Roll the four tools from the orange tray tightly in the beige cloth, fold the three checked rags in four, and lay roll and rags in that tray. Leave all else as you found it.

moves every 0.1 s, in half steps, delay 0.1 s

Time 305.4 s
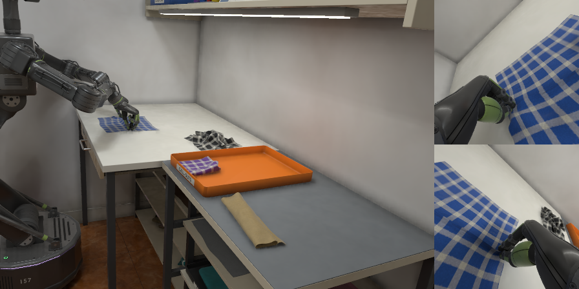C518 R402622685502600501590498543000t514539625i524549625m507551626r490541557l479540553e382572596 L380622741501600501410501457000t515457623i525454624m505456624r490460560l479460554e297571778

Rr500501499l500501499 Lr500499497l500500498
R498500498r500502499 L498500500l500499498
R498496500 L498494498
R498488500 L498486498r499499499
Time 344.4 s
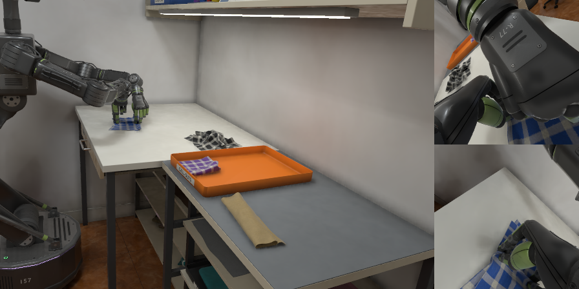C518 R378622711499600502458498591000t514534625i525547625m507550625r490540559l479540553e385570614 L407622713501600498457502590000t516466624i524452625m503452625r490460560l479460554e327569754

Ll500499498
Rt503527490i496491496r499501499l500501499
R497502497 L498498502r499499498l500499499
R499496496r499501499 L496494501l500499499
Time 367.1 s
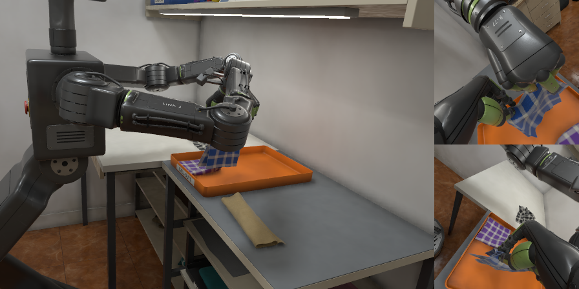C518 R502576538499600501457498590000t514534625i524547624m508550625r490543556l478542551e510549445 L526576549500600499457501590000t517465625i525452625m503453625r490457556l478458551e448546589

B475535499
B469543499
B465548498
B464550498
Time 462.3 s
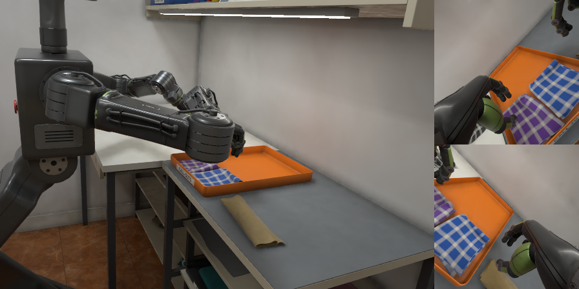C518 R511590519512599506578486560036t515521625i524572625m506572625r490540566l479540560e496548424 L488590570512599506403514478037t515479624i523428626m506427626r490460566l479461559e404564615

B458547499
B460544499
B464540499
B469534499
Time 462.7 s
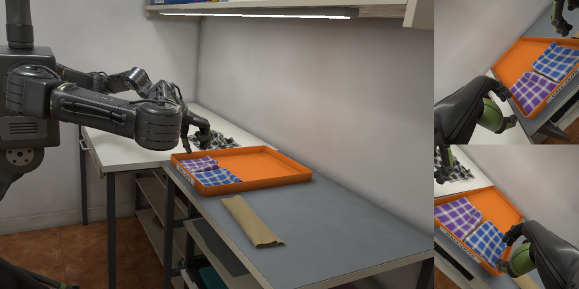C518 R486590529513599506579486560036t515521625i524572625m506572625r490540566l479540560e471548434 L463590580513599506403514478037t515479624i523428626m506427626r490460566l479461559e381564625

B477525499
B486515499
B495507500
B500509500
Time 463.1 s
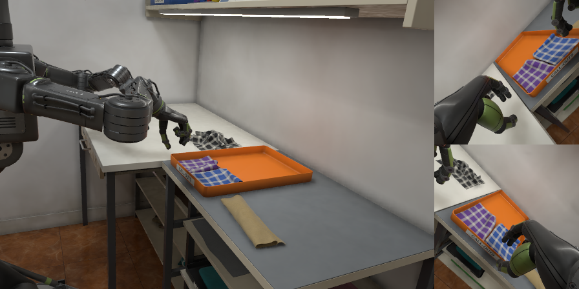C518 R471590535513599506579486560036t515521625i524572625m506572625r490540566l479540560e456548439 L448590586513599506403514478037t515479624i523428626m506427626r490460566l479461559e367564631

B501520500
B500535500
B500547500
B499555500
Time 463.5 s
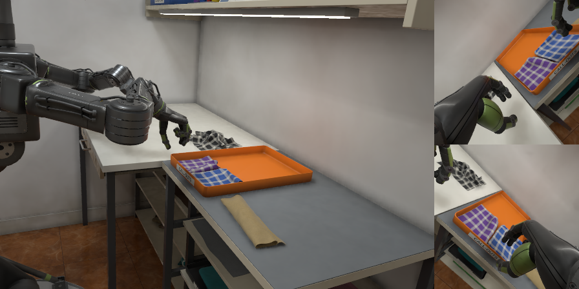C518 R471591540512599507579487560036t515521625i524572625m506572625r490540566l479540560e453548447 L447591591512599507403513479037t515479624i523428626m506427626r490460566l479461559e363564639

B499557499
B500554499
B501548500
B500538500
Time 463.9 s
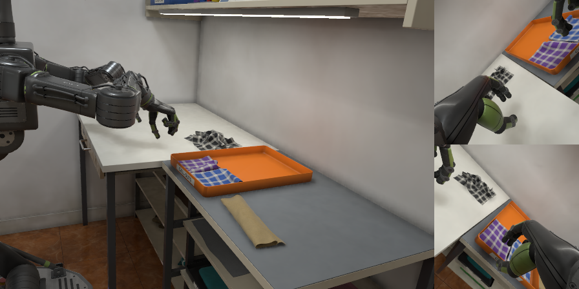C518 R457590566513599506579486560036t515521625i524572625m506572625r490540566l479540560e441548473 L434591617513599506403514478037t515479624i523428626m506427626r490460566l479461559e351564665

B500525500
B500512500
B503509500
B507518500
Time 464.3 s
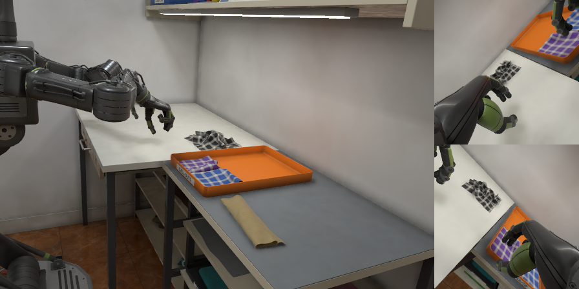C518 R453590575513599506579486560036t515521625i524572625m506572625r490540566l479540560e438548479 L430591626513599505403514478037t515479624i523428626m506427626r490460566l479461559e349564671

B512534499
L496502518498500500500 B516547500
B518553500
B518551500
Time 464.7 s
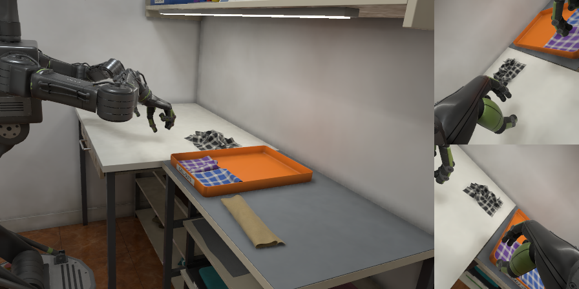C518 R453591590512599506579486560036t515521625i524572625m506572625r490540566l479540560e437548500 L430590641513599506403514479037t515479624i523428626m506427626r490460566l479461559e346564691

B516544499
B511531499
B506516500
hold
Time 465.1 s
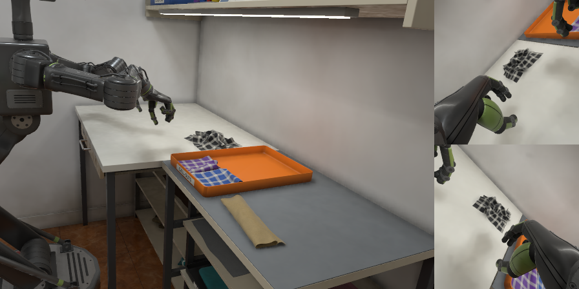C518 R451591609513599505579487560036t515521625i524572625m506572625r490540566l479540560e435548513 L428591660513599505403514479037t515479624i523428626m506427626r490460566l479461559e346564706

hold
hold
hold
hold
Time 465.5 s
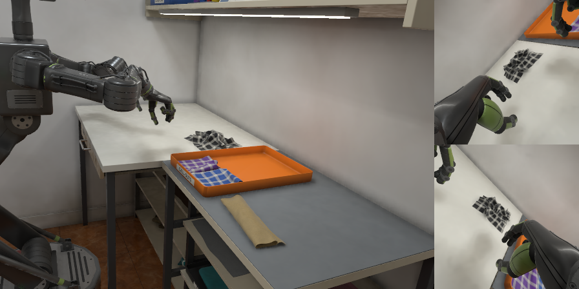C518 R451590607513599506579486560036t515521625i524572625m506572625r490540566l479540560e435548513 L428590658513599506403514479037t515479624i523428626m506427626r490460566l479461559e346564705

L497500503
hold
hold
hold
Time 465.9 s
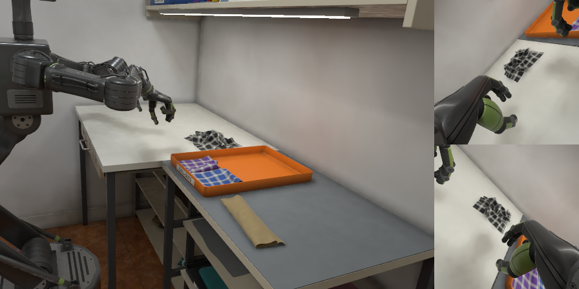C518 R451591609513599506579486560036t515521625i524572625m506572625r490540566l479540560e435548513 L428591660513599506403514479037t515479624i523428626m506427626r490460566l479461559e346564706

R500498500t500499500i500501500m500501500 L500498500t500499500i500503500m500502500
R509502506t500498500i500502500m500502500 L507500506t500497499i500503499m500502499
R520504512500500502500 L516502510500498502500t500491499i500506499m500505499r500500498l500500499
R540510523 L531506519497494503500t500497500i500503500m500502500r500500499l500500501
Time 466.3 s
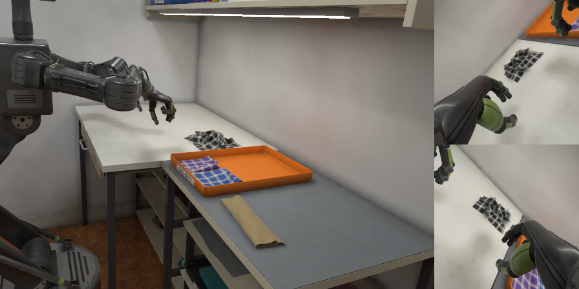C518 R452591609512599506579486560038t515520625i524574625m506574625r490540566l479540560e435549515 L429591660512599506403513479033t515477624i523430625m506429625r490460566l479461559e346564705

R557514531497502503500 L544508526497492503500t500493499i500505499m500504499r500500498l500500499
R566518537497502505500 L551510531497492503500t500503501i500498501m500499501r500500501l500500501
R571518540499502504500 L554512534497492503500i500497500
R573520540499502504500e509500553 L556512535497492503500
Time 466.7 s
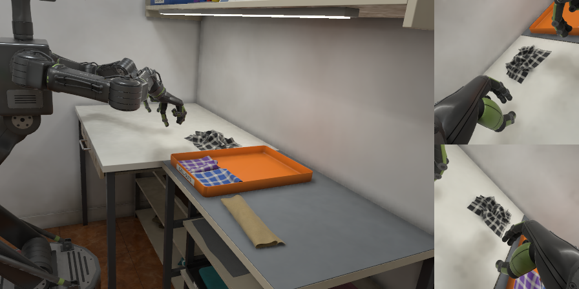C518 R463594615509599504580490559040t515520625i524574625m506574625r490540566l479540560e437550521 L437593665509599504404510474024t515472623i523434625m506432625r490460565l479461559e350564703

R574520538499502504500 L554512532497492503500i500499500
R572520538499502504500 L554514532499492504500
R568528537497502503500 L556516535499490504500
R564536536498502502500 L556522533498490502500
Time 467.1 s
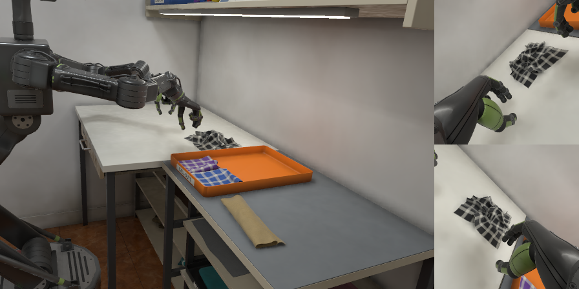C518 R481600626504600503581495558040t515520625i524574625m506574625r490540566l479540560e438551537 L451597673505600503406505467030t515476625i523431625m506430626r490460566l478461560e359564698

R560542534500502502500 L554530532498490502500e537498471
R555546530500504502500 L551534529500490502500e537496469
R547544527500504502500 L547530527500492502500
R535534520 L535522520500494500500
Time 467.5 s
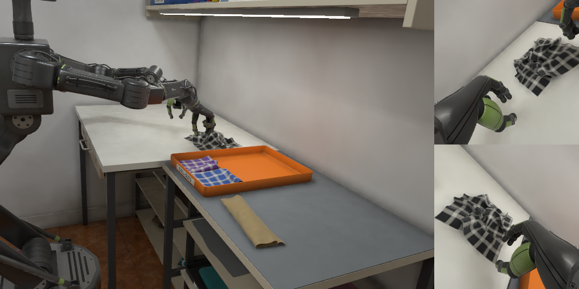C518 R493610633502600501583498556040t515520625i524574625m506574625r490540566l479540560e436555552 L463604680502600501408502460030t515476625i523431626m506430626r490460566l478461560e366563691

R522520513500502498500 L522514513500496500500
R509508506
hold
hold
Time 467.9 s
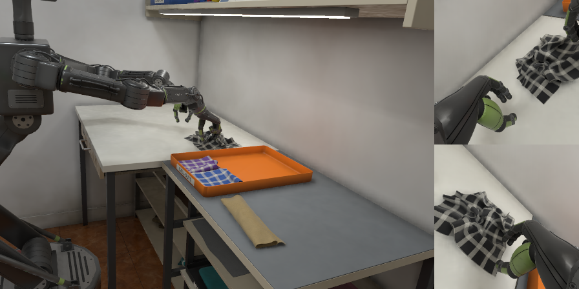C518 R498615636501600501583498555040t515520625i524574625m506574625r490540566l479540560e435556557 L467607683501600500409501458030t515476625i523431626m506430626r490460566l478461560e369564689

L498498500
Rt500498500i500502500m500502500
R498502500
R498508502500500502500
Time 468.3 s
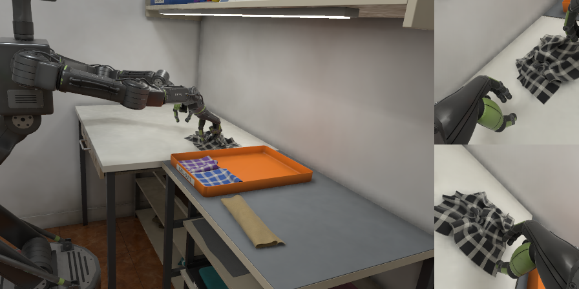C518 R498615636502600501583498555042t515518625i524576625m506576625r490540566l479540560e435557557 L467607683502600501409502458030t515476625i523431626m506430626r490460566l478461560e369564689

R499514504
R499518504
R500518502
R500516502
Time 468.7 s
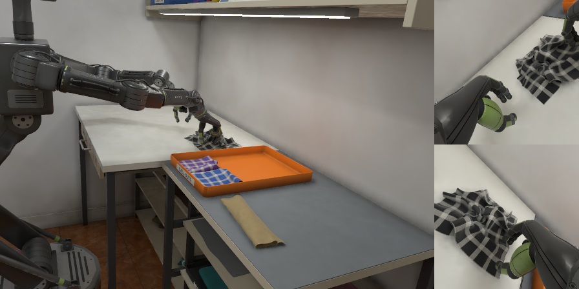C518 R498619637501600501583499555043t515518625i524576625m506576625r490540566l479540560e434558560 L467607683502600501409502458030t515476625i523431626m506430626r490460566l478461560e369564689

R498514502
R496512499
R497508497
R497504497
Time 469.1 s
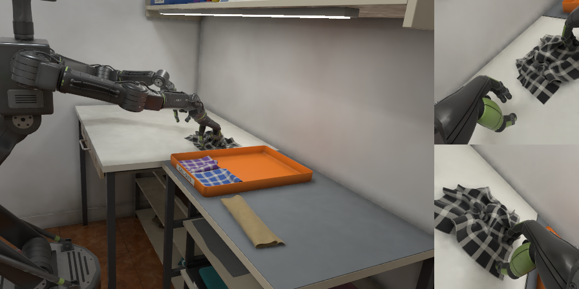C518 R498622637501600501583499555043t515518625i524576625m506576625r490540566l479540560e432560562 L467607683502600501409502458030t515476625i523431626m506430626r490460566l478461560e369564689

hold
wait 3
R498498498
R498500498
R496502499
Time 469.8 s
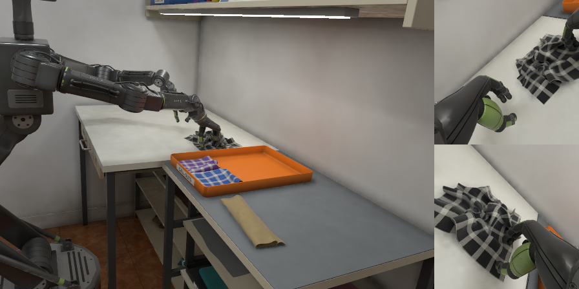C518 R498623637501600501583499555043t515518625i524576625m506576625r490540566l479540560e432560562 L467607683502600501409502458030t515476625i523431626m506430626r490460566l478461560e369564689

R496502499
hold
R497500497
hold
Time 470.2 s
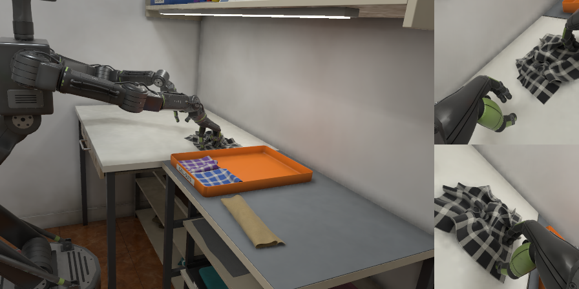C518 R498624637501600501583499555043t515518624i524576625m506576625r490540566l479540560e432561563 L467607683502600501409502458030t515476625i523431626m506430626r490460566l478461560e369564689

Rt500499500
Rt500506500i500495500m500495500
hold
Rt500505500i500495500m500495500
Rt500505500i500495500m500494500
Rt500504500i500495500m500495500
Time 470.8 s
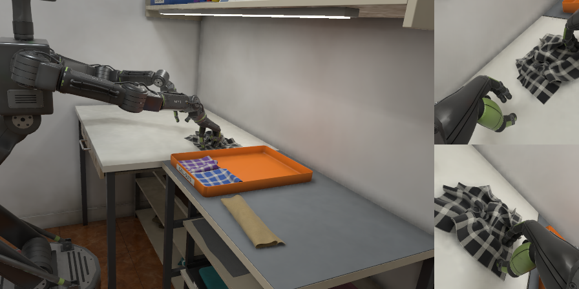C518 R498624637501600501583499555033t515523625i524570625m506570626r490540566l479540560e432561563 L467607683502600501409502458030t515476625i523431626m506430626r490460566l478461560e369564689

Rt500505500i500495500m500494500
Rt500505500i500495500m500494500
Rt500505500i500495500m500494500
Rt500505500i500495500m500494500
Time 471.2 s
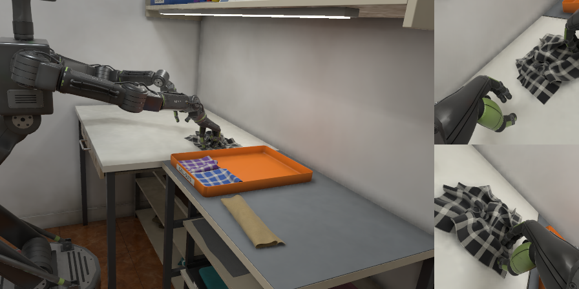C518 R498624637501600501583499555022t514527625i524565625m506564626r490540566l479540560e432561563 L467607683502600501409502458030t515476625i523431626m506430626r490460566l478461560e369564689

Rt501505500i500495500m500494500
Rt501505500i500495500m500494500
Rt501505500i500495500m500494500
Rt500505500i500495500m500494500
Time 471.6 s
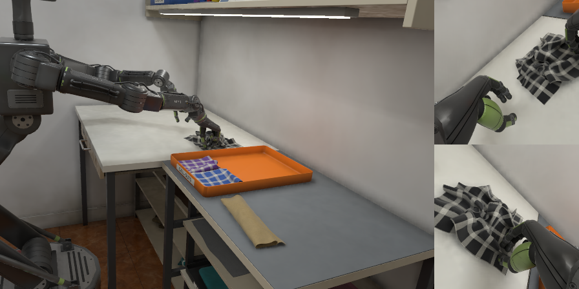C518 R498624637501600501583499555010t515532625i524559626m506557626r490540566l479540560e432561563 L467607683502600501409502458030t515476625i523431626m506430626r490460566l478461560e369564689

Rt500506500i500494500m500494500
Rt500506500i500494500m500494500
Rt500506499i500494499m500494499
Rt500507500i500494499
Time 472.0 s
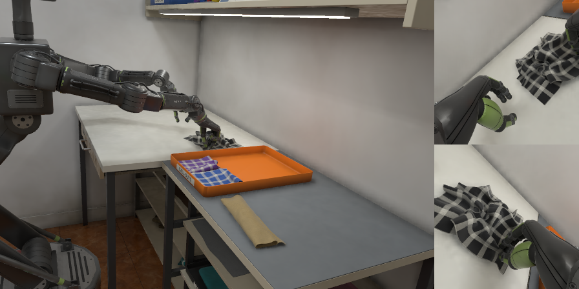C518 R498623637501600501583499555000t515537625i524552626m507551627r490540566l479540560e432561563 L467607683502600501409502458030t515476625i523431626m506430626r490460566l478461560e369564689

Rt500507499i500497499m500497498
R497502497t501513496i498496498m499493496r500500498l500500499
Rt502521492i497491496m498488494r500500497l500500497
Rt502526490i497490496m498486493
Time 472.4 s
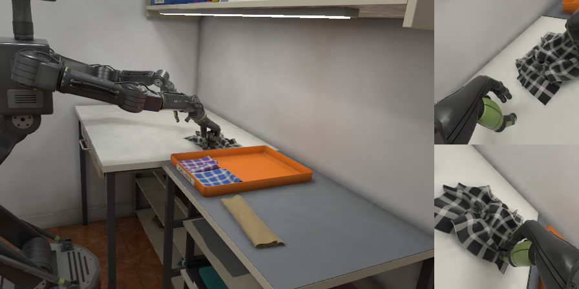C518 R498623637501600501583499555000t515537626i523548625m507550626r490540565l479540558e432561563 L467607683502600501409502458030t515476625i523431626m506430626r490460566l478461560e369564689

Rr500500497
Rt503526490r500500497l501501498
Rl501501498
Rr500500497l501501498
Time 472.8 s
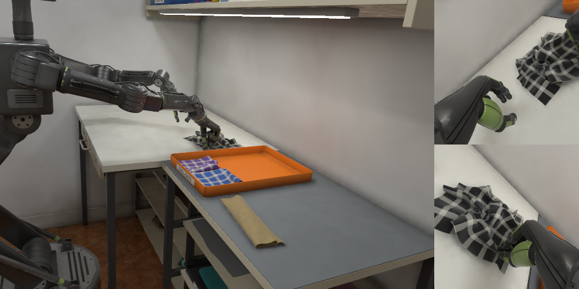C518 R498623637501600501583499555000t514538626i525547625m503547626r490540561l479541555e432561563 L467607683502600501409502458030t515476625i523431626m506430626r490460566l478461560e369564689

Rr500500497l500500498
Rl500500498
Rr500501497l500500498
Rl500501498
hold
Rr500501499l500501499
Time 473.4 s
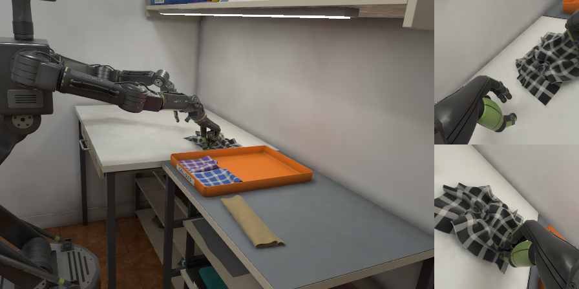C518 R498623637501600501583499555000t514538626i525547625m503547626r490541557l478542551e432561563 L467607683502600501409502458030t515476625i523431626m506430626r490460566l478461560e369564689

hold
Rr500501499l500500499
Rr499501499
hold
Rr500501499
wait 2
R499498496 L500500498500498500500
R499494496 L505500495
R499488494 L510502492
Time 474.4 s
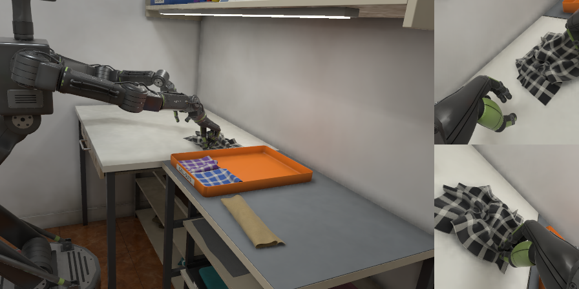C518 R498623637501600501583499555000t515538626i525547625m503547626r490543556l478542551e432560562 L468607683502600501410502457030t515476625i523431626m506430626r490460566l478461560e369564688

R499482494500498500500 L512502490
R500478492500496500500 L513504486
R501476488500496500500 L516506483
R502478480500494500500 L519508480500500502500
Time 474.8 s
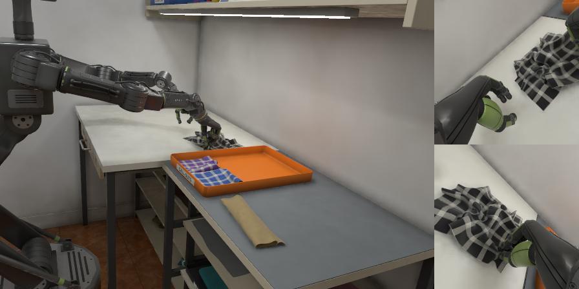C518 R499621636501600501582499557000t515538626i525547625m503547626r490543556l478542551e433559561 L470608681501600500409502458030t515476625i523431626m506430626r490460566l478461560e372564686

R504482474500490500500 L522510476
R507484467500490500500 L523510470
R508484465500490500500 L523512470
R507484467500490500500e507492475 L523512470
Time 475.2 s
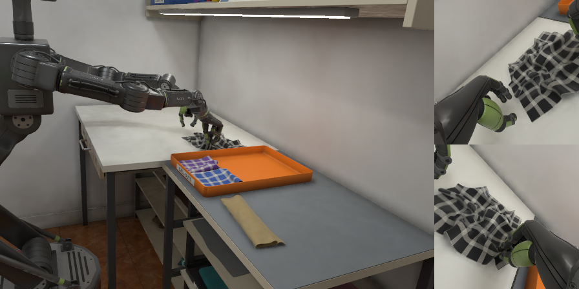C518 R500617631501600501579499561000t515538626i525547625m503547626r490543556l478542551e435558555 L475611676500600500409500458030t515476625i523431626m506430626r490460566l478461560e376563679

R507484469500490500500e508492481 L522510472500500498500
R505486477500492500500e505492487 L517506479
R501490484500494502500e501496496 L509504488
hold
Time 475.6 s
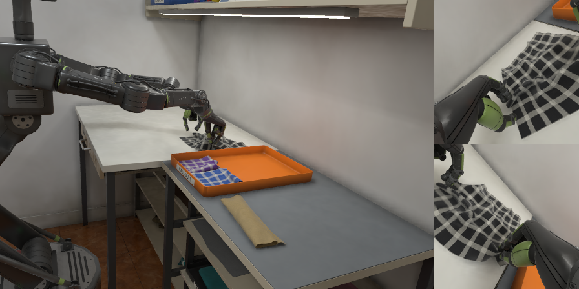C518 R503614625501600501574499567000t514538626i525547625m503547626r490543556l478542551e437556548 L481614670501600500409501458030t515476625i523431626m506430626r490460566l478461560e382563671

R496496499500500500500 L498498498
hold
hold
hold
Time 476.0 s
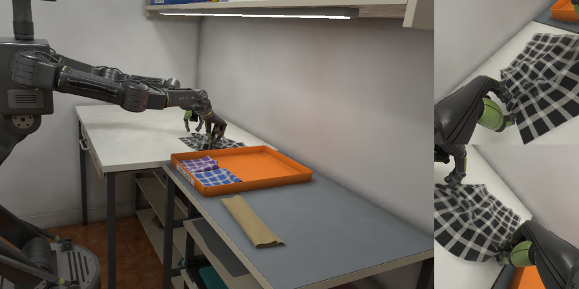C518 R503614624500600501574499568000t514538626i525547625m503547626r490543556l478542551e436556548 L481614670501600500409501458030t515476625i523431626m506430626r490460566l478461560e382563671

R498498500
L496498501
L495498503
hold
R496496499
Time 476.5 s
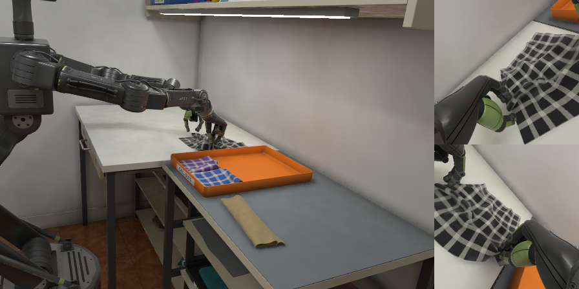C518 R503614624500600501574499568000t514538626i525547625m503547626r490543556l478542551e436556549 L481614670501600500409501457030t515476625i523431626m506430626r490460566l478461560e382563671

hold
hold
L497498497500506500500
L497500495500512500500
L496502491500518500500
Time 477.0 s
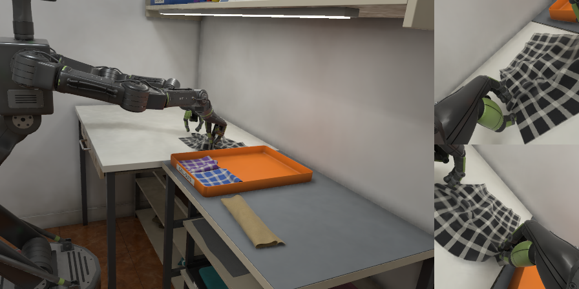C518 R503614624500600501574499568000t514538626i525547625m503547626r490543556l478542551e436556548 L481614670501600500408501460030t515476625i523431626m506430626r490460566l478461560e381563671

L497502487500524500500
L497502487500528500500
L497504487500530498500
L496506489500530498500
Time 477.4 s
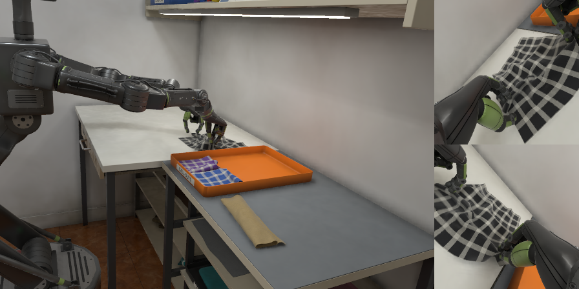C518 R503614624500600501574499568000t514538626i525547625m503547626r490543556l478542551e436556548 L481615667501600501402501480030t515476625i523431626m506430626r490460566l478461560e380565672

L496504489500528500500
L497504487500528500500
L497504485498528500500
L496502489498522500500
